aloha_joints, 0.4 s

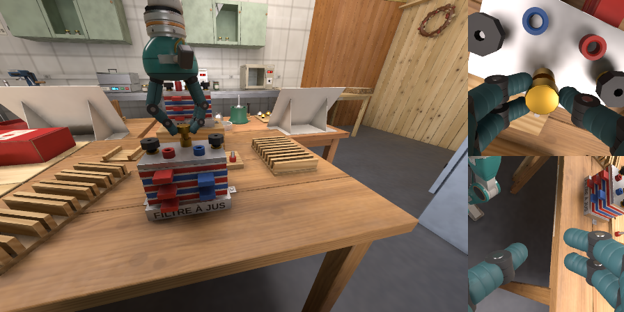R joints 33 50 20 125 -61 110 -173, 296 -224 281, -10 73 -68, 55 61 57, 30, tips 0 -24 145, 12 23 147, -12 23 146. L joints 109 82 -102 115 -77 71 -160, 419 285 166, 1 -1 -100, -86 51 -1, 21, tips 0 19 145, 12 -19 146, -12 -20 147. Torso joints 474. Base. Head 28 27. Camera 189 42 257, 79 42 -45, 47 -88 0
[1.901, 1.429, -1.783, 2.001, -1.352, 1.239, -2.793, 0.17, 0.000, 0.019, 0.145, 0.012, -0.019, 0.146, -0.012, -0.020, 0.147, 0.574, 0.878, 0.356, 2.183, -1.069, 1.924, -3.021, 0.24, 0.000, -0.024, 0.145, 0.012, 0.023, 0.147, -0.012, 0.023, 0.146, 0.474, 0.000, 0.000, 0.000, 0.485, 0.465]

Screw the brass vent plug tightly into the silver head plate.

[1.917, 1.420, -1.811, 1.999, -1.352, 1.231, -2.162, 0.23, 0.000, 0.023, 0.145, 0.012, -0.023, 0.146, -0.012, -0.023, 0.147, 0.573, 0.877, 0.354, 2.181, -1.071, 1.924, -3.023, 0.24, 0.000, -0.024, 0.145, 0.012, 0.023, 0.147, -0.012, 0.023, 0.146, 0.475, 0.000, 0.000, 0.000, 0.483, 0.463]
